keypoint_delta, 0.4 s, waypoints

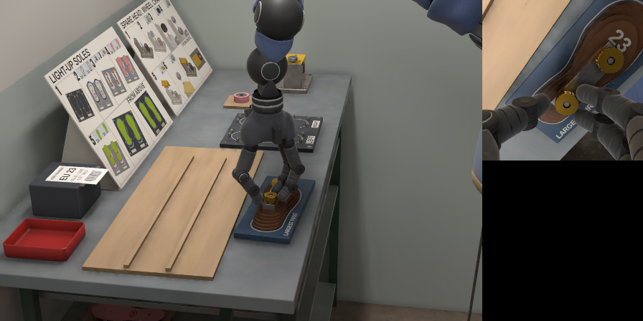R 37 714 1449, 0 100 0, 92 0 40, 27, tips 0 -25 177, 15 24 178, -15 24 178. Camera 789, -1 41 91, 100 3 0

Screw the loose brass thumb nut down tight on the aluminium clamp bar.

R500500500507500501494500497t500504500i500496500m500496500
